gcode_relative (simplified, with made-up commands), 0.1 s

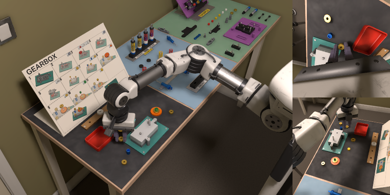R 591 446 50, 0 0 -100, 70 71 0, 19. Camera -7 815 952, 55 -45 -70, -64 -77 0

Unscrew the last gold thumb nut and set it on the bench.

G91 G1 X-1.0 Y6.0 Z-8.0 A-0.1 B0.1 C-10.6 S8.5
